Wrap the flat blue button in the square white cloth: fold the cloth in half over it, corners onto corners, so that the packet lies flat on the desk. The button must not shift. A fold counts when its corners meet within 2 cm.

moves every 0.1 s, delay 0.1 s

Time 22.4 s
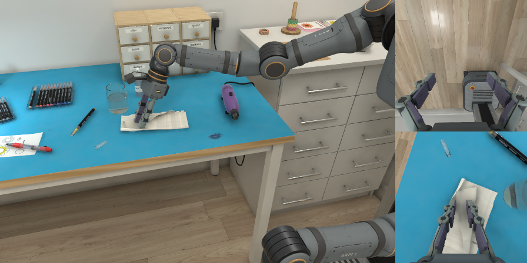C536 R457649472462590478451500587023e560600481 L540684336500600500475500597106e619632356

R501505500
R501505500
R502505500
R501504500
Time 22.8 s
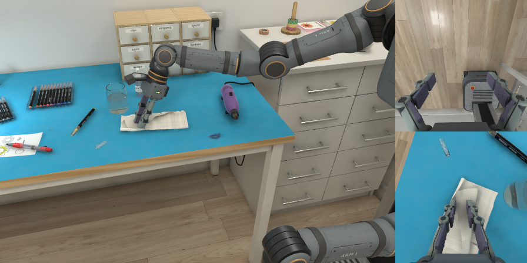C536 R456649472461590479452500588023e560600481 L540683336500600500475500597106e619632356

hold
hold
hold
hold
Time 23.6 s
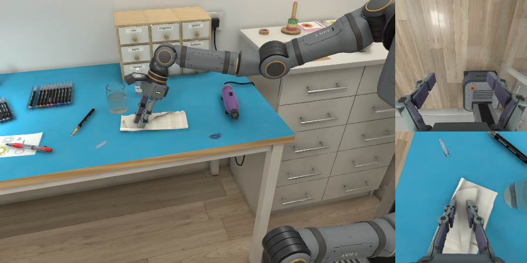C536 R456649473461590479452500588022e560600481 L540684336500600500475500597106e619632356

R500502504500500499490
R500502504500500499494
R500502504500500499494
R500502504500500500494
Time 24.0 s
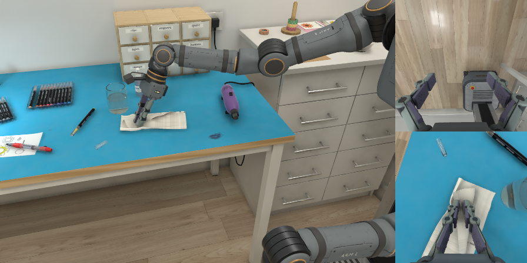C536 R455650474461590479452500587007e559598481 L540684336500600500475500597106e619632356

hold
hold
hold
R502501501500500500495
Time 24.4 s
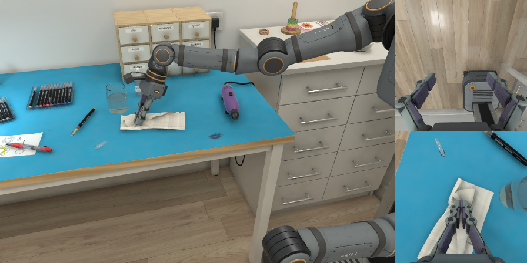C536 R455650475461590479451500587002e558597481 L540684336500600500475500597106e619632356

hold
hold
hold
R502502500
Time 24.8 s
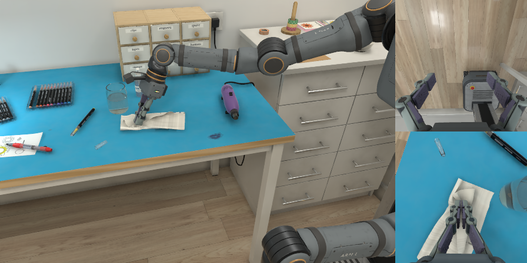C536 R455650475461590478451500587001e558597481 L540684336500600500475500597106e619632356

R503502498
R504502497500501499510
R504502496500501499508
R504502496500500499515
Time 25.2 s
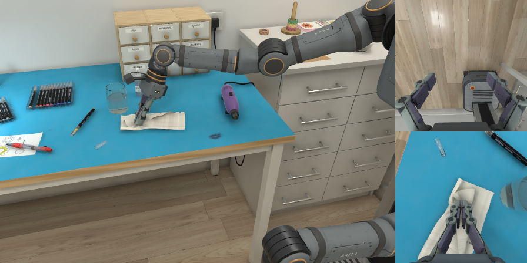C536 R455650474461590479452500588001e559598481 L540684336500600500475500597106e619632356

R505502496
R505502495500500500523
R505502495
R504502496
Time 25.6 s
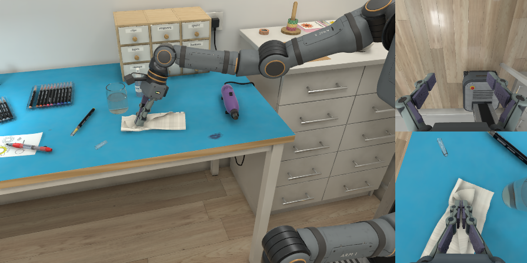C536 R456650473461590479452499588002e560599481 L540684336500600500475500597106e619632356

hold
hold
hold
hold
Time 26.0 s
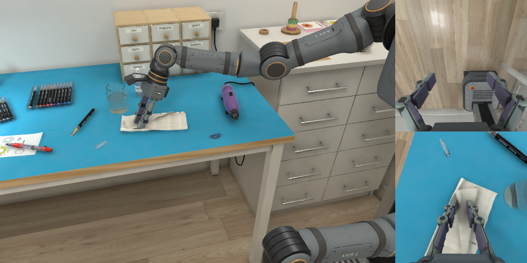C536 R456649472461590479452499588024e560600480 L540684336500600500475500597106e619632356

R502496500
R502492500500500499515
R502486500
R502483500
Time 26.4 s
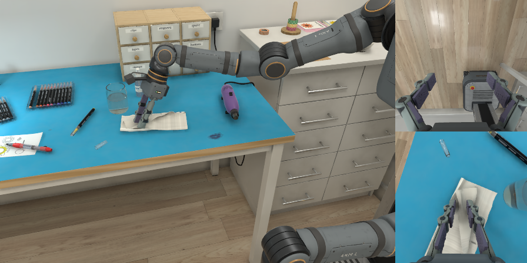C536 R456648472462590479452500588025e560600481 L540684336500600500475500597106e619632356

R502486500
hold
hold
hold
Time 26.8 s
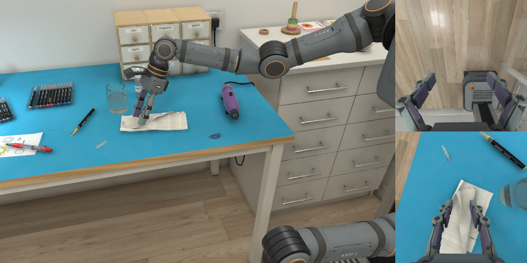C536 R457644472462590479452500588039e560600481 L540684336500600500475500597106e619632356

hold
hold
hold
R501504499500500501484
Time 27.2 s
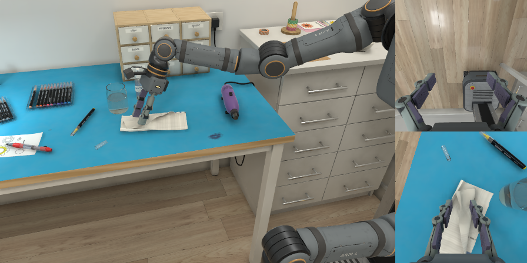C536 R456644472462590479452500588039e560599481 L540684336500600500475500597106e619632356

R500509498
R500512498
R500509499
R501505500
